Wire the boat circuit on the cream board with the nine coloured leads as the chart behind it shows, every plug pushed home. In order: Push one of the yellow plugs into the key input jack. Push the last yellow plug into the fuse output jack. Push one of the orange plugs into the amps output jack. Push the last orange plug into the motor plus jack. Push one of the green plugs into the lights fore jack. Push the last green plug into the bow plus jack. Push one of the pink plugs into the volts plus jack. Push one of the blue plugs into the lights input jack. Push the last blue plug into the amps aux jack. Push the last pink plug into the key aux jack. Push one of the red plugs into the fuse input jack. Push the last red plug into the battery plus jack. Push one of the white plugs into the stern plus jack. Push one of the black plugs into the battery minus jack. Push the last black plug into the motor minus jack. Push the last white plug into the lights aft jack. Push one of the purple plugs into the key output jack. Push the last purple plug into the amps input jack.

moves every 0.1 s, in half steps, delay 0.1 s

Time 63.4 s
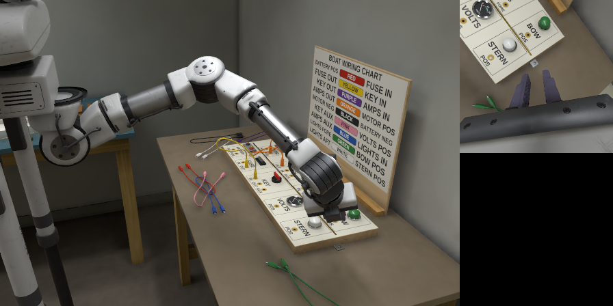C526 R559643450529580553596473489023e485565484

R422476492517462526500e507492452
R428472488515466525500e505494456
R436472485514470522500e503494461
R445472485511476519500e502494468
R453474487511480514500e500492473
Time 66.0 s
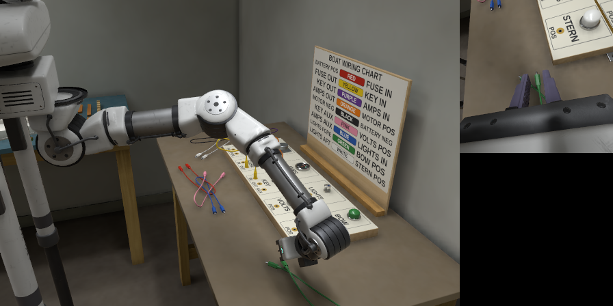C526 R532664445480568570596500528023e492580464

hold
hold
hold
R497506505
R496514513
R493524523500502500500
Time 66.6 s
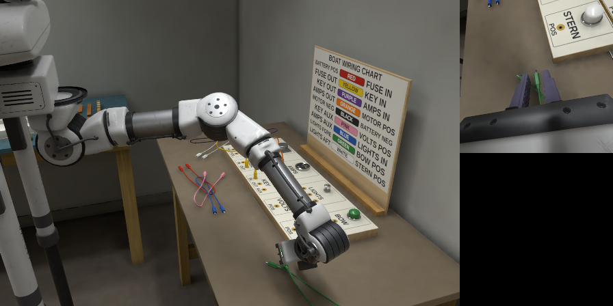C526 R532666445480568570596500527023e492581464

R493530528
R494530522500502500500
R497528510
R500520500
R502514492
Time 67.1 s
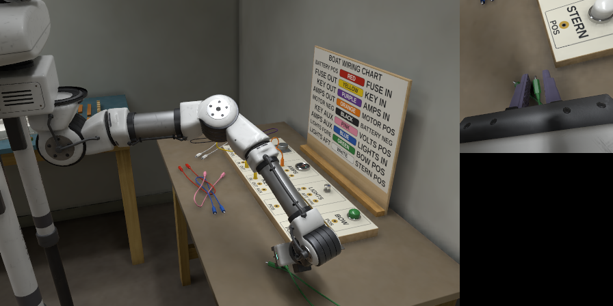C526 R531672450481568570597500526023e492584468

R504506487e500500482
R503502484e501500479
R504504487e499502488
R503506490
hold
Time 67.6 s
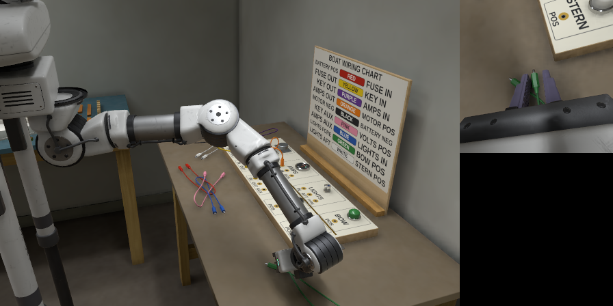C526 R532674448481568571597500526023e492585464

hold
hold
R502506496498502499477
hold
hold
hold
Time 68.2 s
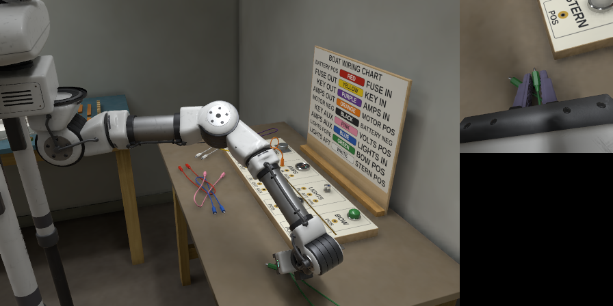C526 R532674447481568571597500526012e492586464

hold
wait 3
R499490502
R500474504
R498446508496500500500
R496428509492498498500e490442535
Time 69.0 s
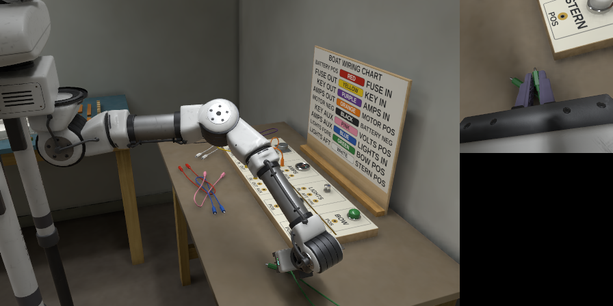C526 R532672447482569571597499525011e492584465

R495424515480496495500e483428558
R494434526470494492500e472428586
R486454553457490488500e457444637
R478470578448488484500e433462677
R474480605442488481500
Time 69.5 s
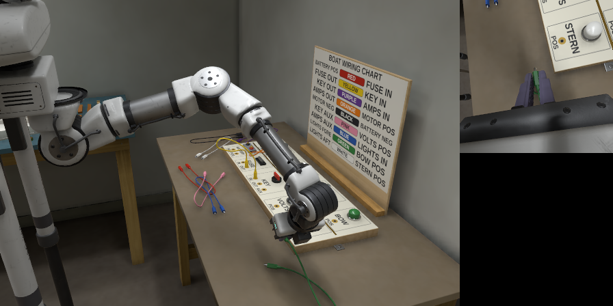C526 R530657453484582555596500529011e486569483

R474484620441488479500
R483488623442488477500e364498672
R500490615442488477500e364522646
R533490602442488477500e387550610
R564492593443488475500e417574580
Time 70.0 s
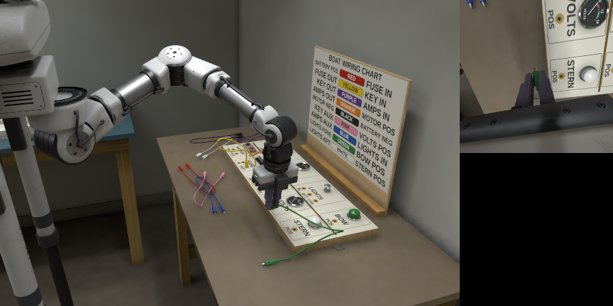C526 R526653480497600507592500539011e457566528

R591494583445488471500e450596554
R605494577446488470500e478608532
R610494570448488471500e497608512
R610498566449488471500e520600492
R591512555457490475500
